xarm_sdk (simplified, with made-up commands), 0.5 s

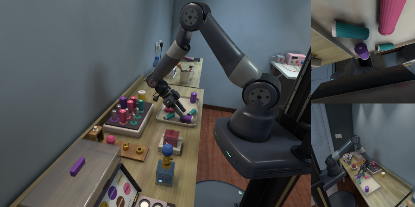R 263 -240 855, -64 27 -72, -39 -92 0, 47. Base. Camera 527 545 1344, -13 -87 -48, -99 13 4
arm.set_servo_cartesian([262.9, -239.8, 855.3, 179.7, 44.2, -23.1])
arm.set_gripper_position(362)
base.move(0.0, 0.0, 0.0)

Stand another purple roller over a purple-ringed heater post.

arm.set_servo_cartesian([262.3, -240.1, 828.1, 179.8, 43.7, -23.0])
arm.set_gripper_position(216)
base.move(-0.1, -0.1, 0.0)
